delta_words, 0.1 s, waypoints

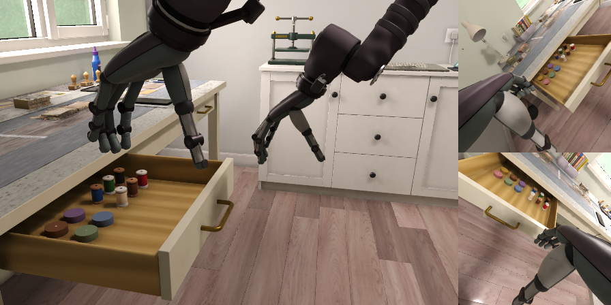R 136 292 813, 15 99 -5, -91 15 38, 114, tips 15 -24 137, 21 109 141, 4 109 141, -13 110 136, -28 111 118. L -89 156 463, 0 100 0, 83 0 -56, 114, tips 15 24 137, 21 -109 141, 4 -109 141, -13 -110 136, -28 -111 118. Camera 423, 0 33 95, 100 0 0

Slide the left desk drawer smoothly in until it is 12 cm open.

R left 23 down 67 near 90 tipnear 2 ccw 8 tipright 5 L right 0
